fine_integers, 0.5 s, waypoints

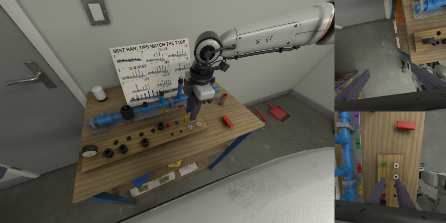R 405 -216 100, 0 0 -100, -100 8 0, 34. L 319 385 189, 0 0 -100, 0 -100 0, 128. Base. Head -18 49. Camera 144 -25 464, 63 -21 -75, -31 -95 0
40455,-21640,9985,-21321,23050,-66,3419,31937,38505,18890,31401,18,-11,12800,0,0,0,-3184,8511

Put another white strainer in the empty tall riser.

38222,-21383,5224,-21337,23056,19,3419,31992,38479,18936,31405,19,-1,12800,0,0,0,-3181,8508
